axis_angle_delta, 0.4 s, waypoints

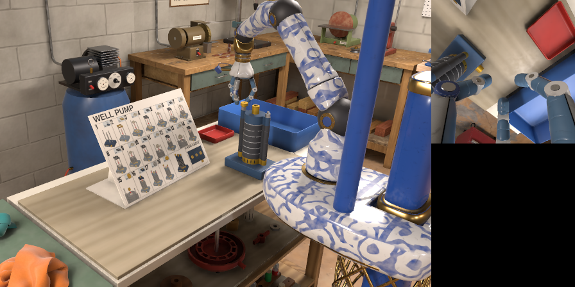R 555 -194 230, -1 2 -100, 31 -95 -2, 38, tips 0 -27 146, 24 14 146, -23 14 146. Base. Camera -424 1081 737, 60 -70 -40, -75 -66 4

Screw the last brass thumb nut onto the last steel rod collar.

position: 3.6 -1.7 -3.5; rotation: 0.02 -0.03 1.00 32.8; gripper: 3.8; thumb: 0.0 0.0 0.0; index: 0.0 0.0 0.0; middle: 0.0 0.0 0.0
base: 0.0 0.0 0.0
